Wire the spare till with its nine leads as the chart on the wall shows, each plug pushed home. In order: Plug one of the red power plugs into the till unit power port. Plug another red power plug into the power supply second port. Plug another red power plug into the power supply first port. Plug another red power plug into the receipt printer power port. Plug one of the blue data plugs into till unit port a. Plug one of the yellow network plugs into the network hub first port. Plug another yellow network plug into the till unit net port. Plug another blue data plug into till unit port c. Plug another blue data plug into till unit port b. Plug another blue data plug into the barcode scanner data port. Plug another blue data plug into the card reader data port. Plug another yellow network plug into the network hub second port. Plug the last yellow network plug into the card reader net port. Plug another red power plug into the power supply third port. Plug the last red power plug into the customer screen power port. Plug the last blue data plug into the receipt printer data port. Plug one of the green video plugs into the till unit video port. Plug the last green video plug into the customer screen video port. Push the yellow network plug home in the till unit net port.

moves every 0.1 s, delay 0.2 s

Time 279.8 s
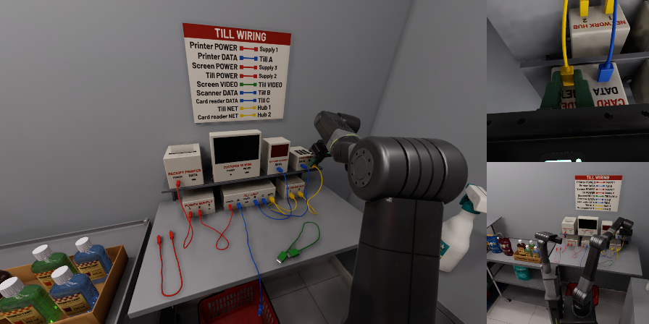C524 R579580421485587548404499472015e557528305 E560524

R500499499
R500499499
R501494493501500500500
R503485482
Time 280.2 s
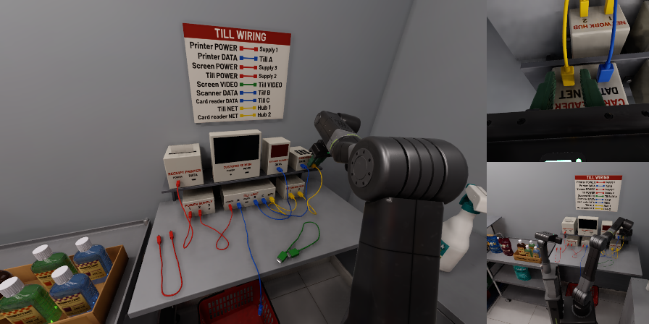C524 R579580421485587547404499472032e557528305 E560524

R497483468
R485489457
R474497452
R469505452500501500500
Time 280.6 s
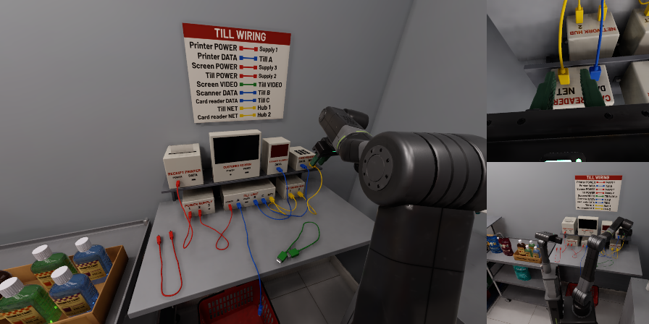C524 R577575409485586548404500472032e555522292 E560524

R468513454
R468519455
R469523457499501500500
R469525458
